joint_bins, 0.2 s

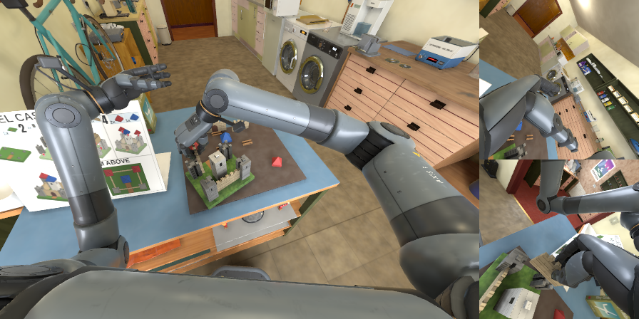R joints 73 28 -58 104 95 -68 -42, 445 161 212, 18 11 -98, -55 84 0, 3, tips 17 36 124, 24 56 124, 6 55 125, -14 43 56. L joints 11 22 24 132 70 -68 78, 548 240 395, 27 -96 3, -95 -26 15, 96, tips 17 13 122, 29 -106 123, 6 -107 125, -18 -107 121. Torso joints 775. Base. Head 3 52. Camera 125 5 591, 62 4 -78, 6 -100 0

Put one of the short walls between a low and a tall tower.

126 120 127 118 138 120 101 0 128 128 128 128 128 128 128 128 128 128 128 128 128 128 128 128 128 128 128 255 128 128 128 128 128 128 128 128 128 128 128 128 128 128 128 128 128 128
